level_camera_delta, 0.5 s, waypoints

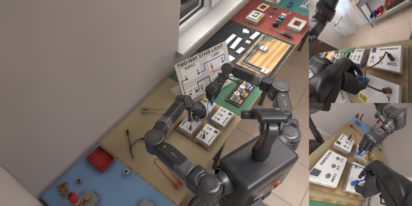R 328 1286 1063, 0 100 0, -79 0 -62, 10, tips 15 29 124, 15 65 126, 6 43 74, -10 40 66, -21 39 60. L 222 1293 927, -3 99 14, -99 -1 -14, 10, tips 15 -29 125, 16 -64 125, 7 -43 74, -10 -41 66, -21 -39 60. Base. Camera 1379, -2 78 63, 100 3 0

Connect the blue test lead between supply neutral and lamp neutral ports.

R500500499500500500499t500500500i500501500m500500499r500500500l500500500 L502529486549500506499t500500500i500500500m500500500r500500500l500500500
